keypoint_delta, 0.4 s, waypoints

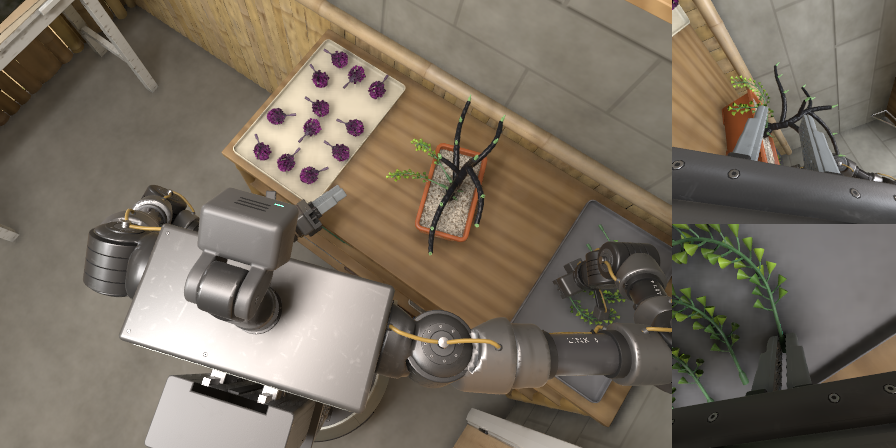R 528 1223 190, 1 100 -1, -92 0 -39, 7. L -36 1055 385, 82 -10 57, 24 -83 -50, 36. Base. Camera 1983, -4 96 28, 100 4 0

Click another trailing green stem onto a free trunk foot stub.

R443386551475498456485494473 B500500500
